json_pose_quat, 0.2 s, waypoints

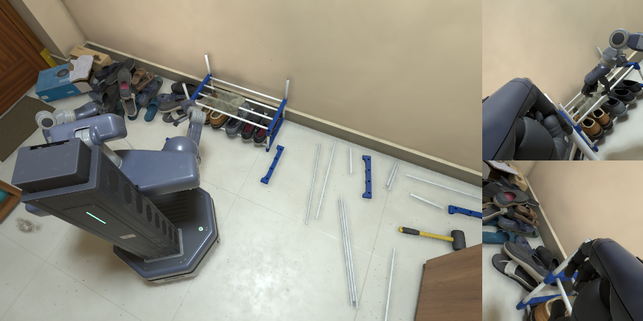R 539 -199 374, 33 11 -94, 90 28 34, 18, tips 17 23 107, 17 70 108, 6 43 74, -10 41 66, -21 39 60. L 415 133 579, 14 -45 -88, -42 78 -46, 0, tips 21 -43 80, 17 -47 124, 6 -44 75, -10 -40 67, -22 -38 60. Base. Camera -473 -378 1586, 48 -4 -88, -18 -98 -5
{"right": {"position": [0.539, -0.199, 0.374], "rotation": [0.101, 0.583, 0.794, 0.143], "gripper": 0.018, "thumb": [0.017, 0.023, 0.107], "index": [0.017, 0.070, 0.108], "middle": [0.006, 0.043, 0.074], "ring": [-0.010, 0.041, 0.066], "little": [-0.021, 0.039, 0.060]}, "left": {"position": [0.415, 0.133, 0.579], "rotation": [0.015, -0.225, 0.944, -0.242], "gripper": 0.000, "thumb": [0.021, -0.043, 0.080], "index": [0.017, -0.047, 0.124], "middle": [0.006, -0.044, 0.075], "ring": [-0.010, -0.040, 0.067], "little": [-0.022, -0.038, 0.060]}, "base": [0.000, 0.000, 0.000]}

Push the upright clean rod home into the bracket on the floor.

{"right": {"position": [0.539, -0.198, 0.373], "rotation": [0.100, 0.583, 0.794, 0.142], "gripper": 0.019, "thumb": [0.017, 0.024, 0.107], "middle": [0.006, 0.044, 0.073]}, "left": {"position": [0.414, 0.133, 0.559], "rotation": [0.007, -0.225, 0.947, -0.229], "thumb": [0.021, -0.044, 0.080], "index": [0.018, -0.039, 0.121], "little": [-0.022, -0.038, 0.061]}}
